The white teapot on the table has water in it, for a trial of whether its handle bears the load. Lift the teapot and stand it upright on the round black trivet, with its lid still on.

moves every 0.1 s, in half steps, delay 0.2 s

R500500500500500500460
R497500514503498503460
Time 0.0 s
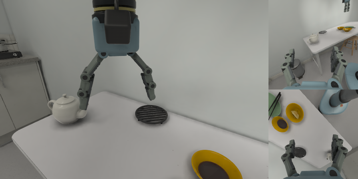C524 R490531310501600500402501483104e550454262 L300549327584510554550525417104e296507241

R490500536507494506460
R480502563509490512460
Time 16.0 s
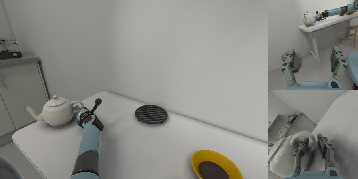C524 R424598410446517582565571528029e467584283 L300614327584510554550525417104e295573239

R500500500
hold
hold
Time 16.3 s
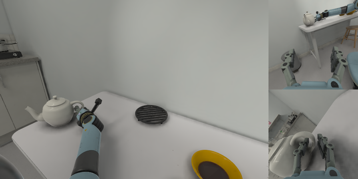C524 R424598410446517582565571528028e467584283 L300614327584510554550525417104e295573239

hold
hold
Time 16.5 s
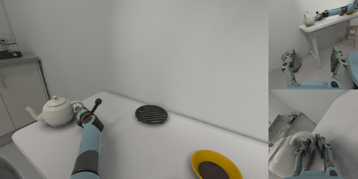C524 R424598410446517582565571528009e467584283 L300614327584510554550525417104e295573239

hold
hold
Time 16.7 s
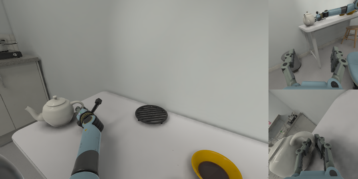C524 R424598410446517582565571528009e467584283 L300614327584510554550525417104e295573239

R502498499496502508500
R504496499493502515500
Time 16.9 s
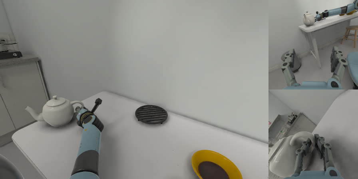C524 R424598410446517582565571528008e467584283 L300614327584510554550525417104e295573239

R502492499494500517500
R502488499494500517500
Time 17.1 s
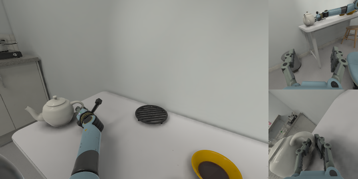C524 R424598410446517582563572527008e467584283 L300614327584510554550525417104e295573239

R500478500494500517500
R499468498494500517500
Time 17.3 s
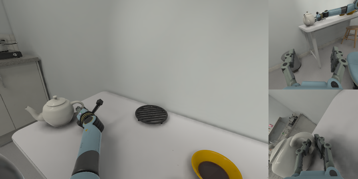C524 R424598410445516582560576525008e467584283 L300614327584510554550525417104e295573239

R499460498
R499460498
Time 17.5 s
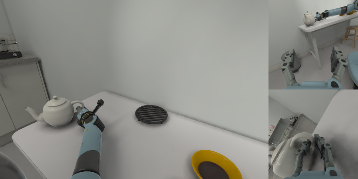C524 R425598410445516582558578524009e467584283 L300614327584510554550525417104e295573239

R499458498498500511500
R499462498
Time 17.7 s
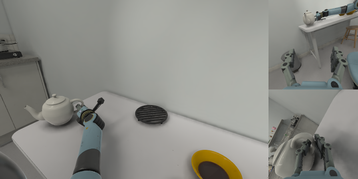C524 R425594410444515582556580523010e468584283 L300614327584510554550525417104e295573239

R501474497498500511500
hold
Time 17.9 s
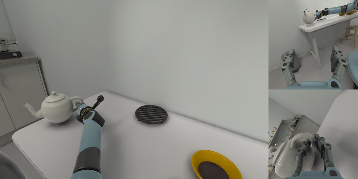C524 R425590410444515582555580523010e468584284 L300614327584510554550525417104e295573239

hold
hold
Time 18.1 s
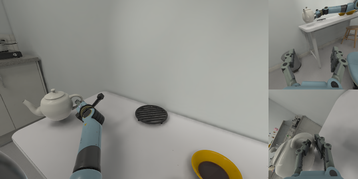C524 R425588410444514582554581523010e468584284 L300614327584510554550525417104e295573239

R499494498497500510500
R502494499
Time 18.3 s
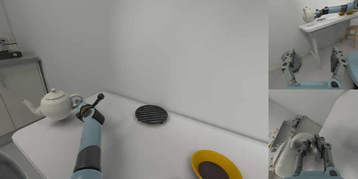C524 R425588410444514582554581523010e468584284 L300614327584510554550525417104e295573239

R510492498497502510500
R522492496496504508500
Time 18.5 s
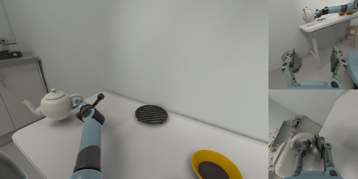C524 R425588410444514582554581523010e468584284 L300614327584510554550525417104e295573239

R537492495496506508500
R550492497496506508500
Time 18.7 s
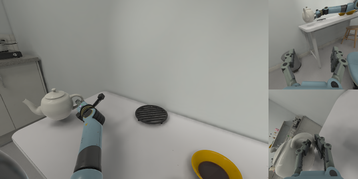C524 R425588410444514582553582523010e469584284 L300614327584510554550525417104e295573239

R563492498496508508500
R578492497496510506500
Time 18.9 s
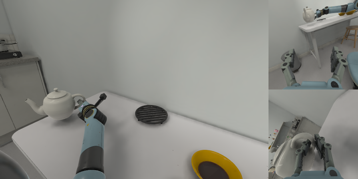C524 R429588410446514583554582521010e471584283 L300614327584510554550525417104e295573239

R588492496498512505500
R592492496498514507500
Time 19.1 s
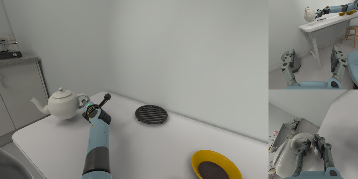C524 R435588410448515584554582519010e476584282 L300614327584510554550525417104e295573239

R595492497496514508500
R595492497496514506500
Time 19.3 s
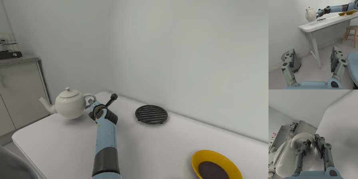C524 R445587409451516586555582516010e482584280 L300614327584510554550525417104e295573239

R594492495498514505500
R594492495498514507500
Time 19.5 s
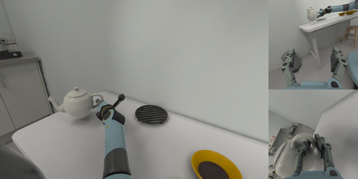C524 R457587409457516589556582512010e493581278 L300614327584510554550525417104e295573239

R594492495498514507500
R597492497498514507500
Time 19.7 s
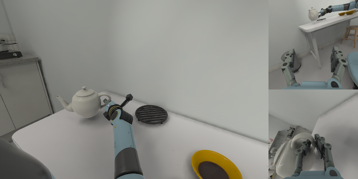C524 R465587409460517590557582510010e496581277 L300614327584510554550525417104e295573239

R597494497498514507500
R597494497498514507500
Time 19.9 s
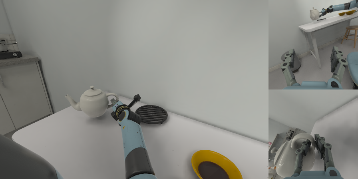C524 R474587409465517592557582507011e502578276 L300614327584510554550525417104e295573239

R596494495498514505500
R596494495498514505500
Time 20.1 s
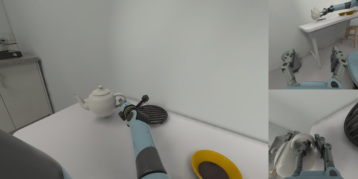C524 R485586408469518593557582504011e509575275 L300614327584510554550525417104e295573239

R594492495500514506500
R597494497500514506500
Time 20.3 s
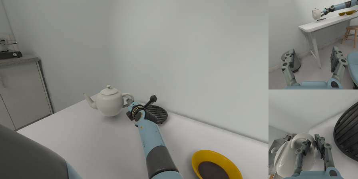C524 R495586408474519595558582500011e514572274 L300614327584510554550525417104e295573239

R596496495500514506500
R596496495498514507500
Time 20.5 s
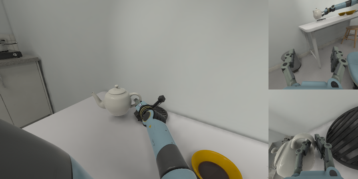C524 R507586408479519596558582497011e521567273 L300614327584510554550525417104e295573239

R594498495498516507500
R592498496500514506500
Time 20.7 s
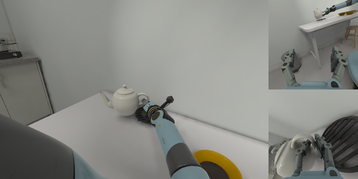C524 R518586407484519597558582494011e524563272 L300614327584510554550525417104e295573239

R586500496502514506500
R578500497502512506500
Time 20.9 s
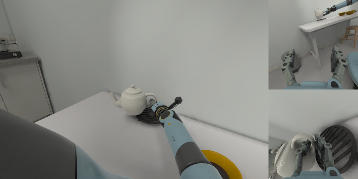C524 R525587407488520597557581491011e526562272 L300614327584510554550525417104e295573239

R563502496501510508500
R548502497501508508500
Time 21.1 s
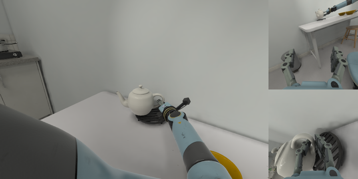C524 R535587407492520598557581488011e527560273 L300614327584510554550525417104e295573239

R531504497501506508500
R518506498503504508500
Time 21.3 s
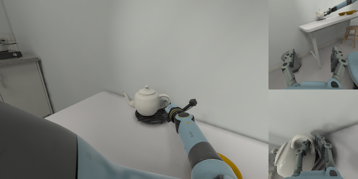C524 R542588406496520598557581486011e528559274 L300614327584510554550525417104e295573239

R506500500
hold
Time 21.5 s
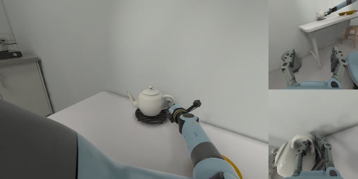C524 R546590406498520598557581484011e528559275 L300614327584510554550525417104e295573239

hold
hold
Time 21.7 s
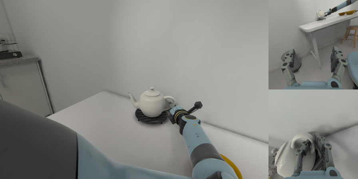C524 R548591406499520598557581484011e527559275 L300614327584510554550525417104e295573239

R497492499503500509500
R497492499505500509500
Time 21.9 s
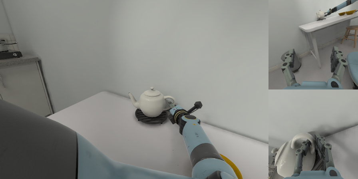C524 R547591406499520598557581484011e527559275 L300614327584510554550525417104e295573239

R496496501
R497500503
